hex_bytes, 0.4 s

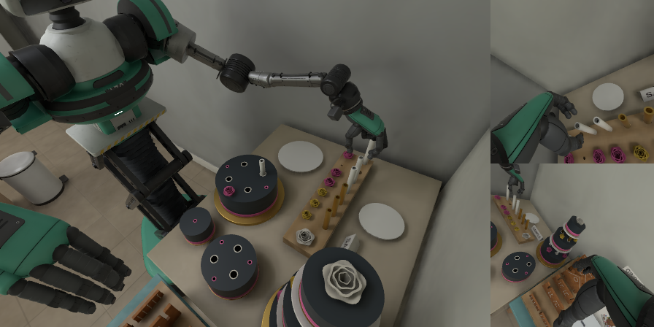R -252 304 128, 0 100 -1, 97 -1 -24, 96, tips 15 -12 123, 21 106 124, 4 106 125, -13 107 122, -28 104 102. L 275 503 504, -2 100 0, -92 -2 39, 39, tips 15 -20 124, 24 -73 126, 6 -74 125, -10 -40 66, -21 -39 59. Base. Camera 678, -8 71 70, 99 11 0

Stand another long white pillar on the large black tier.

8008008008008008000008008008008008008008008008008008008008008008007CD7A78477FE7DF807982800800800800800800800800800800800800800800800800800800
